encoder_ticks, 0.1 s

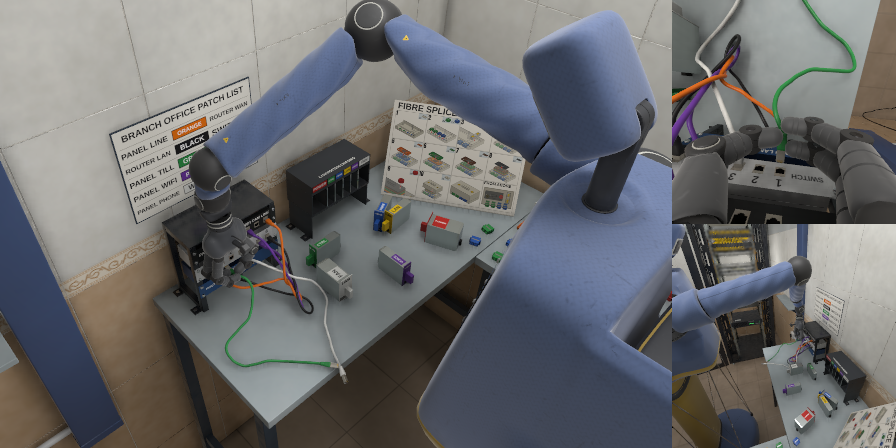R joints 106 -3 -127 86 -58 19 86, 762 134 133, -3 -7 -100, -3 100 -7, 0, tips 0 -13 159, 15 6 161, -15 13 161. Torso joints 885. Base. Camera -125 637 1205, 54 -51 -67, -69 -73 1
3249,2017,604,3024,1390,2269,3026,0,0,-13,159,15,6,161,-15,13,161,885,0,0,2048

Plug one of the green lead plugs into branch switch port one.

3248,2015,603,3012,1388,2273,3018,0,0,-5,154,15,-1,157,-15,4,157,885,0,0,2048
